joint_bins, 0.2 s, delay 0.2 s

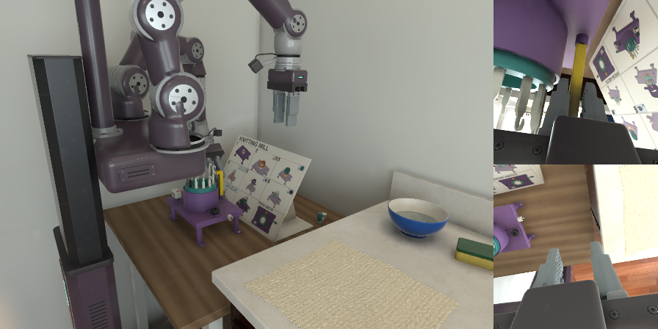R joints 10 -12 28 114 0 51 -10, 329 -233 437, 0 0 -100, 1 -100 0, 36. L joints 18 38 51 92 73 44 -1, 336 125 170, 1 -69 -72, 100 2 0, 19. Torso joints 864. Base. Camera -225 -871 599, 54 78 -32, 83 -56 1

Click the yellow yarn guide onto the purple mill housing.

129 137 129 120 141 123 111 99 137 119 122 136 112 130 132 51 128 128 128 128
